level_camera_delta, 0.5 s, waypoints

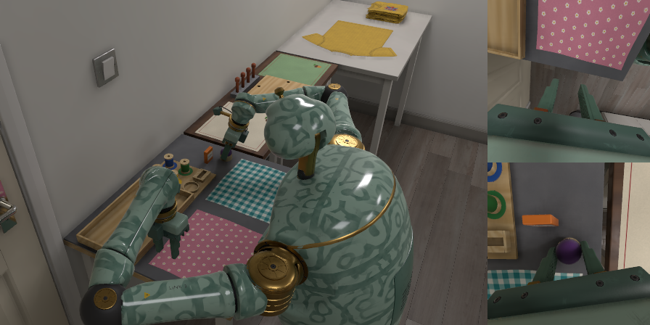R -51 975 1350, -31 95 8, 27 1 96, 41. L -179 872 795, 0 100 -1, 89 -1 -46, 36. Base. Camera 1004, 1 60 80, 100 -1 0

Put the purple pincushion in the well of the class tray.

R483441472500485498490 L500500500 B500500500
